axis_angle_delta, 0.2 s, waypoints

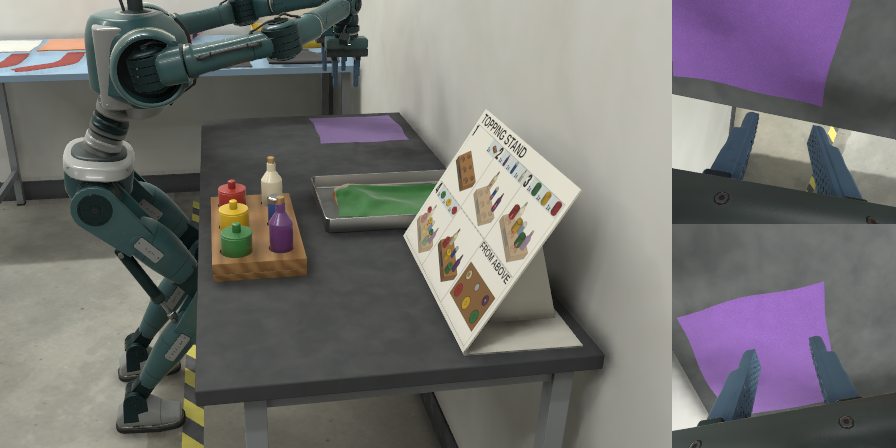R 565 -42 965, 0 1 -100, -100 9 1, 45. L 582 155 965, -1 1 -100, -100 10 1, 45. Base. Camera 40 -1978 1448, 23 88 -41, 97 -25 1

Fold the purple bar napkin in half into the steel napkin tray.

right position: 0.2 0.0 -0.4
left position: 0.2 0.0 -0.4
base: 0.0 0.0 0.0
